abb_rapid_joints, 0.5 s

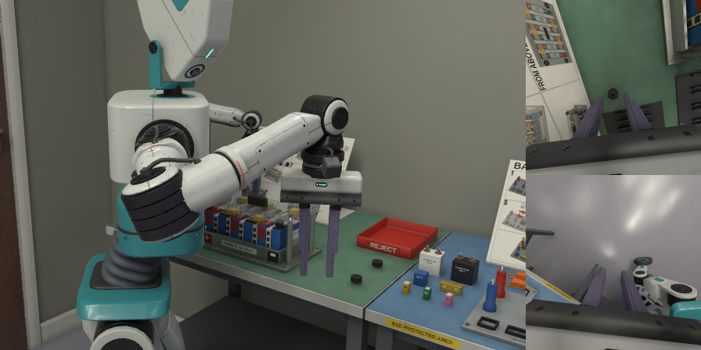R joints 105 95 -83 122 -79 109 -45, 299 -429 1026, 0 0 -100, -96 27 0, 32. L joints 68 96 -77 111 -91 81 -34, 331 489 884, 0 -1 -100, -77 -64 1, 44. Torso joints 358. Base. Camera 50 -1261 1399, 18 95 -24, 98 -17 3
T_ROB_R: MoveAbsJ [105.2,94.8,-83.2,122.4,-78.8,109.0,-45.1], vmax, fine, tool0;
T_ROB_R: g_MoveTo 31.6;
T_ROB_L: MoveAbsJ [67.7,95.6,-76.7,111.1,-90.9,81.1,-34.5], vmax, fine, tool0;
T_ROB_L: g_MoveTo 43.6;
Set_torso [358.0];
Set_base [0.0,0.0,0.0];

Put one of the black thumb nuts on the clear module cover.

T_ROB_L: MoveAbsJ [67.5,95.7,-76.8,111.1,-91.3,80.7,-35.0], vmax, fine, tool0;
